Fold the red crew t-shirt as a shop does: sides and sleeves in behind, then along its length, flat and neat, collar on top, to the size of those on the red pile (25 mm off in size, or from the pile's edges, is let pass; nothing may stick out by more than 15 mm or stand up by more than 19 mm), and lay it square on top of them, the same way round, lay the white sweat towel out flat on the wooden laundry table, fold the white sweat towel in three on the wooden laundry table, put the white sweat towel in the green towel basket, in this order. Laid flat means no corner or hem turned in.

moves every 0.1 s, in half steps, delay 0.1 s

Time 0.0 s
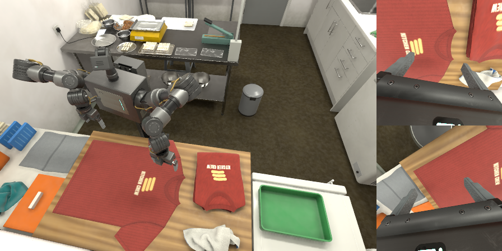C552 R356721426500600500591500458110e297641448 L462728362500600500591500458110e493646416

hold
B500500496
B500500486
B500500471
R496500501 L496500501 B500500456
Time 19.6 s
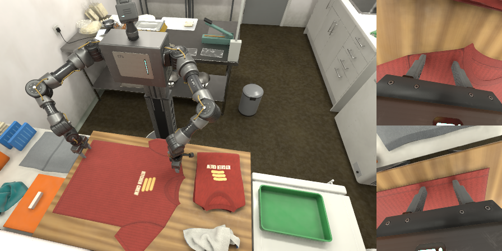C552 R319783414500600500518500598061e289677452 L475783385501600500482500402061e518677408

R499506502 L502506501
R499506502 L502506501
R500506500 L500506500
R500506500 L500506500
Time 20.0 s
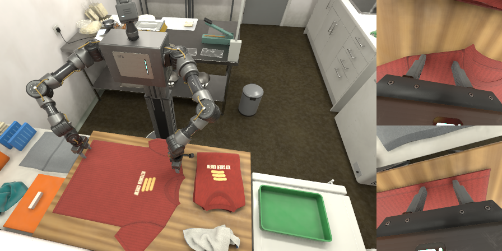C552 R319784414500600500518500598061e289677452 L475784385501600500482500402061e517678408

R500506500 L500506500
R502506501 L500504500
R502506501 L500506500
hold
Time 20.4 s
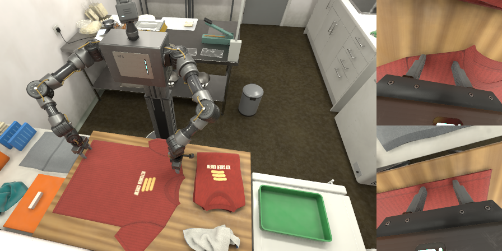C552 R319785414500600500518500598061e289678452 L475785385501600500482500402061e517679408

hold
R500506500500500500495 L500506500500500500495
hold
hold
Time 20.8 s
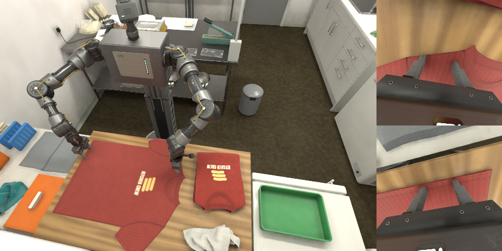C552 R319785414500600499518501598061e289678452 L475785385500600499482499402061e517679408

L500506500502500501497
R501506498500500500497
hold
R501504498500500500497 L500506500501500498497
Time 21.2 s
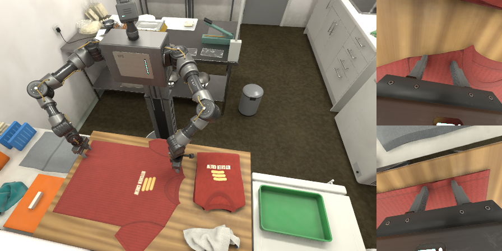C552 R319785414500600500518500598053e289678452 L475785385500600500482500402053e517679408

hold
R500506500500500500495 L499506502500500500495
hold
R500504500500500500497 L501506503502500501497
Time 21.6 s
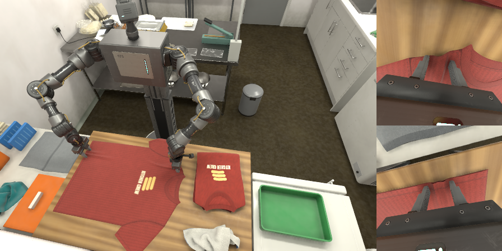C552 R319785414500600500518500598046e289678452 L475785385500600499482499402046e517679408

R500506500500500500490 L501506503503500499490
R500506500500500500497 L500506500501500498497
hold
hold
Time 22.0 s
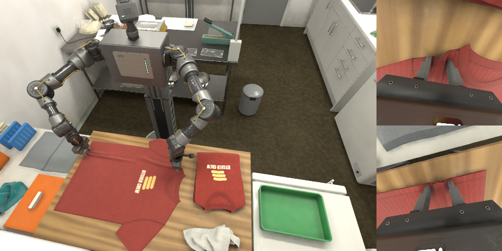C552 R319785414500600499518501598040e289678452 L475785385500600499482499402037e517679408

hold
R500504500501500498496 L502506501502500501496
R500506500
hold
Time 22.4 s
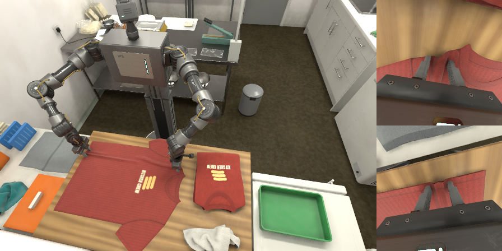C552 R319785414500600500518500598036e289678452 L475785385500600500482500402040e517679408

R500506500500500500497 L502506501501500498497
hold
hold
R500504500500500500497 L502508501500500500497
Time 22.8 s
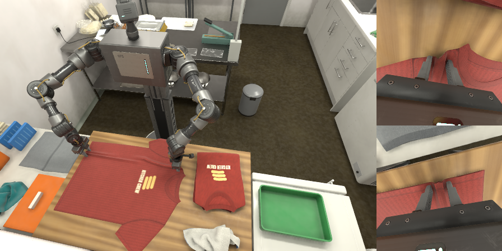C552 R319785414500600499518500598033e289678452 L475785385500600500482500402033e517679408

hold
R500506500500500500495 L501506503502500501495
L501506503503500499500
R501506498502500501497
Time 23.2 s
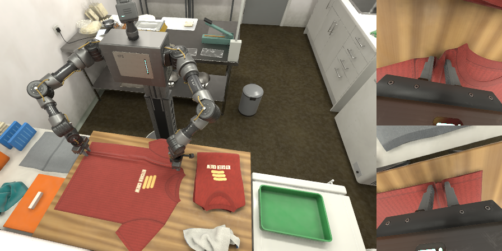C552 R319785414500600499518501598026e289678452 L475785385500600500482499402026e518679408

hold
R500506500500500500497 L502508501500500500495
hold
L502506501501500498497
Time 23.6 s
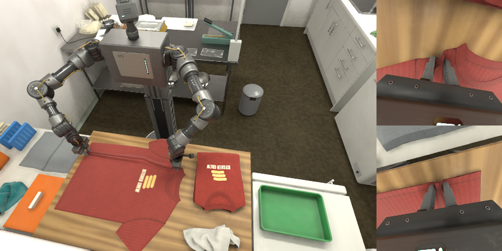C552 R319785414500600500518500598020e290678452 L475785385500600499482499402021e517679408

hold
R500506500500500500495 L502508501503500499497
hold
R500506500500500500495 L501506503500500500495
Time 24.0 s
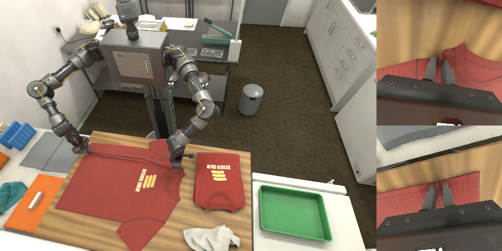C552 R319785414500600499518501598015e289678452 L475785385500600500482500402016e517679408

hold
R498504499502500501497 L502506501501500498497
R498506499 L502508501503500499500
L502508501503500499497
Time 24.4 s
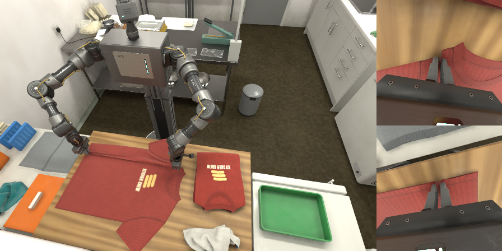C552 R319785414500600500518500598008e289678452 L475785385500600499482499402008e517679408

L502506501
hold
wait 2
L502508501500500500490
hold
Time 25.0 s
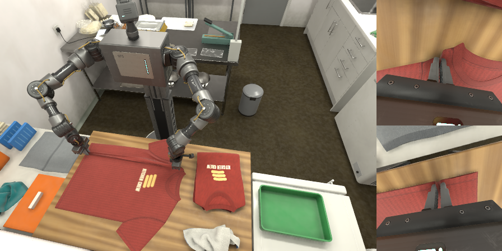C552 R319785414500600500518500598008e290678452 L475785385500600500482500402004e517679408

L502506501
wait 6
L500508500
hold
L502506501
hold
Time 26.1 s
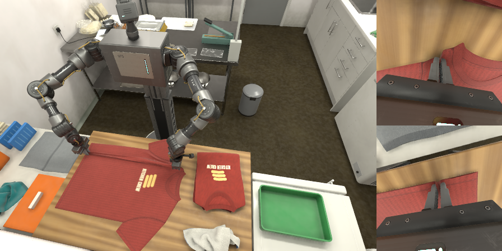C552 R319785414500600500518500598008e290678452 L475785385500600499482499402004e517679408

hold
hold
hold
L500508500
hold
hold
L500506500
hold
hold
hold
hold
hold
hold
L500508500
hold
L500506500
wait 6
L500508500
R500508500
L500506500
R500506500
R498506499501500498500
hold
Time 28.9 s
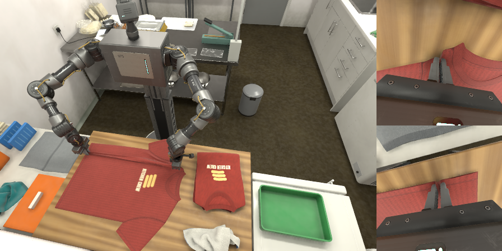C552 R319785414499600500518500598008e290678452 L475785385500600499482500402004e517679408

hold
hold
hold
hold
L500508500
hold
L500506500
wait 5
R498502499 L502504501
R498496499 L502498501
R498486499 L502488501503500499500
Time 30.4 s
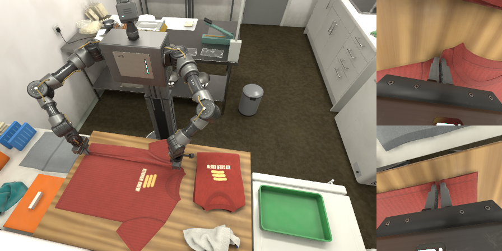C552 R319785414500600500518500598008e289678452 L475785385500600500482500402004e517679408

R498476499 L500476500
R500464500 L500464500
R499458502 L502458501
R499454502 L502456501
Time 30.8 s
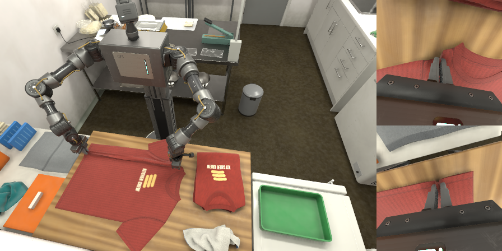C552 R319781414500600500518500598008e288676453 L475781385500600501482501402004e518676408

R499456502 L502456501
R498456499 L500456500
R498458499 L501456498
R498462499 L500460500
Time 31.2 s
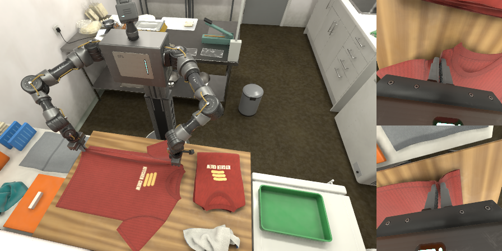C552 R319772414500600500518500598008e286670454 L475772385500600500482500402004e521671408

R499468502 L502468501
R499474502 L502476501
R500482500 L502484501
R500492500 L500490500
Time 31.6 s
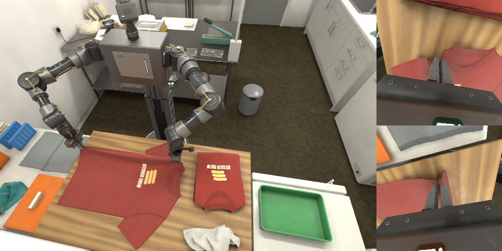C552 R319765414500600500518500598008e284666455 L475766385500600501482501402004e522667409

hold
hold
hold
hold
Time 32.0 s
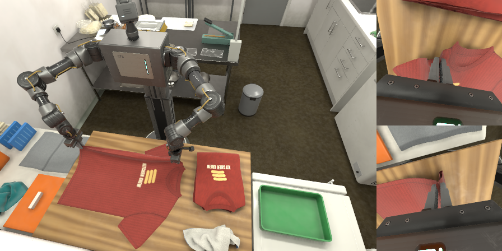C552 R319764414500600500518500598008e284666455 L475764385500600501482501402004e522667409

hold
R500498500
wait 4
R499494502499500502500 L502494501
R499488502 L502488501497500501500
R498480499 L502478501
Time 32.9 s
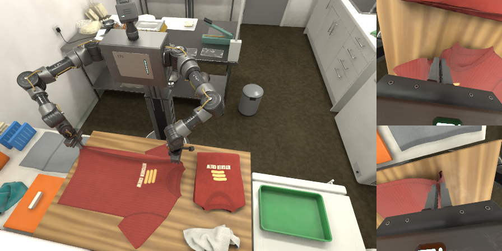C552 R319764414500600500518500598008e284665455 L475764385500600501482501402004e522666409

R500474500 L502474501
R499468502e499474497 L500466500e503476499
R499462502 L500462500e503470499
R499454502499500502500 L500454500498500499500
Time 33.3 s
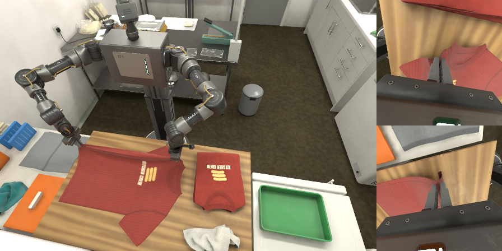C552 R319758414499600500518501598008e284662455 L475758385500600499482499402004e524663409

R499448502 L502448501
R499446502 L502444501
R499444502498500499500 L501446503e505456504
R499446502e497456509 L501446503497500501500e504448506
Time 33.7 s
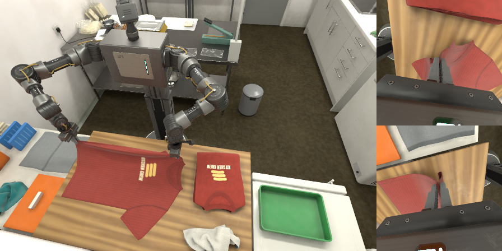C552 R318748414499600499518501598008e283656456 L475748385500600498482498402004e526657410

R499446502e500448506 L501446503e504448508
R501446503499500502500e502448505 L501444503e504450508
R501446504e501450509 L503446503e499450508
R501446503497500501500e502448511 L501446503e501452509
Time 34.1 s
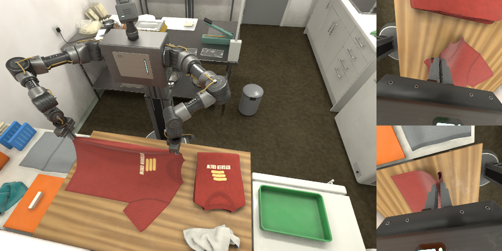C552 R319737414499600498518503598008e282647458 L475737386499600497482497402004e527647412

R499446502e502452513 L501446503498500499500e505462510
R499446504e502458513 L501446503e504456512
R498448506e503456514 L501446504e502450513
R501446504498500499500e505450515 L501446503498500499500e501452515
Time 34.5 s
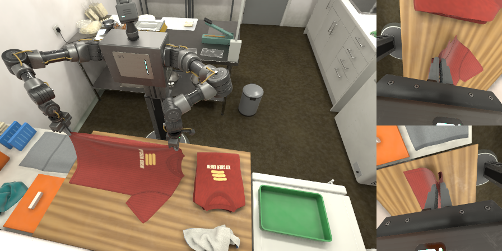C552 R319727415499600496518504598008e282637460 L476727386499600496482496402004e527638414

R501446503e505454515 L501446504e505462515
R501446504497500501500 L502448505e505466515
R502446505 L503448503497500501500e504460518
R502446505 L502448505e501452522
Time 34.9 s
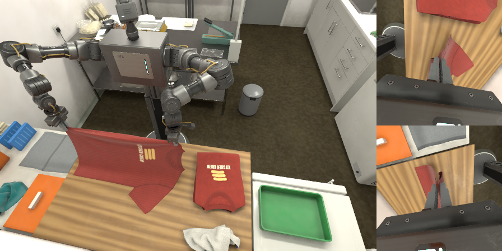C552 R319716416498600495518505598008e283629464 L476716387499600495482495402004e528630417

R502446507e507460517 L502446507e501454522
R501448509497500501500e509452522 L501446509498500499500
R500448511e508454524 L502446511
R502448513 L503448514e504462525
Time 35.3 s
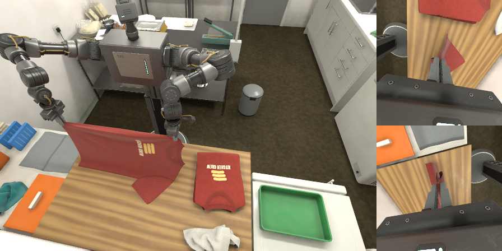C552 R319705417498600494518507598008e284621467 L476705388499600493482493402004e528621421

R503446514 L503448514497500501500e502454530
R503446516497500501500e505462527 L503448516e504456531
R504446518e507454532 L504446518
R504448523e507458534 L505446521498500499500
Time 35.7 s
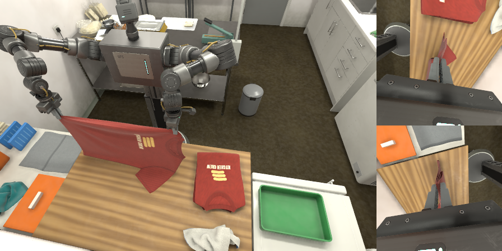C552 R320695420498600492518508598008e285614472 L477695391498600492482492402004e529613426

R504448523498500499500e506466532 L506446524e506464532
R504448523 L506448524498500499500e503456537
R504448525497500501500e507464534 L504448525498500499500e505460538
R503448527e513458541 L503448527e508470537
